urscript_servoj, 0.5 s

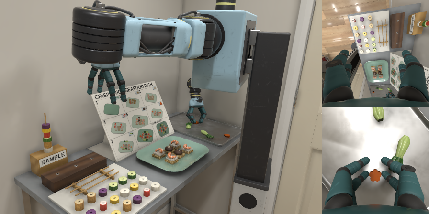R joints 14 74 -58 63 110 -67 -64, 252 -516 27, -25 34 -91, 81 59 0, 24, tips 19 -20 131, 19 20 131, -19 22 131, -19 -24 131. L joints 93 74 -85 136 -84 95 40, 341 241 346, 0 0 -100, 93 -36 0, 112, tips 19 66 131, 19 -66 131, -19 -66 131, -19 66 131. Torso joints 861. Base. Camera -134 899 560, 38 -87 -30, -91 -41 4
servoj([0.2519, 1.2915, -1.0036, 1.0917, 1.9216, -1.1728, -1.1175]) # right
rq_move(200) # right
set_thumb([0.019, -0.020, 0.131]) # right
set_index([0.019, 0.020, 0.131]) # right
set_middle([-0.019, 0.022, 0.131]) # right
set_ring([-0.019, -0.024, 0.131]) # right
servoj([1.6173, 1.2980, -1.4752, 2.3694, -1.4649, 1.6605, 0.7059]) # left
rq_move(0) # left
set_thumb([0.019, 0.066, 0.131]) # left
set_index([0.019, -0.066, 0.131]) # left
set_middle([-0.019, -0.066, 0.131]) # left
set_ring([-0.019, 0.066, 0.131]) # left
set_torso([0.861])
set_base([0.000, 0.000, 0.0000])

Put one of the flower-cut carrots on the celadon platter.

servoj([0.2369, 1.3634, -0.9940, 1.1794, 1.9459, -1.1758, -1.0887]) # right
rq_move(196) # right
set_thumb([0.019, -0.021, 0.132]) # right
set_index([0.019, 0.021, 0.132]) # right
set_middle([-0.019, 0.022, 0.132]) # right
set_ring([-0.019, -0.021, 0.132]) # right
servoj([1.6182, 1.3000, -1.4743, 2.3714, -1.4634, 1.6612, 0.7058]) # left
set_base([0.000, 0.000, 0.0001])
